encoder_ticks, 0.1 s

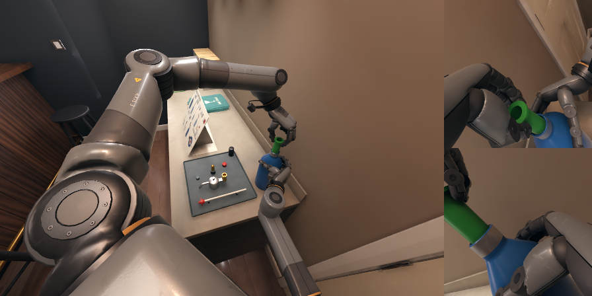R joints 15 2 -46 76 -70 -38 169, 608 115 177, 65 73 -21, 74 -67 1, 83, tips 23 -11 123, 27 84 125, 6 93 124, -17 92 121. L joints 95 63 -92 86 141 -56 -62, 603 120 300, 2 -5 -100, -3 100 -5, 21, tips 17 -26 123, 25 -65 124, 6 -63 124, -14 -43 57. Torso joints 792. Base. Head 36 44. Camera 111 48 690, 58 42 -70, 58 -81 0
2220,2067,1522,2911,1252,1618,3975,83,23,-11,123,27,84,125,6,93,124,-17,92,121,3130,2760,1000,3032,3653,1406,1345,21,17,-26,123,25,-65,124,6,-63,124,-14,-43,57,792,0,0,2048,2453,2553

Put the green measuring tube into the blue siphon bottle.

2225,2068,1524,2885,1251,1624,3993,68,19,34,125,25,58,121,6,79,123,-16,85,121,3115,2747,1003,3015,3651,1407,1336,6,18,-39,120,24,-57,123,6,-59,123,-13,-43,57,791,0,0,2048,2452,2553
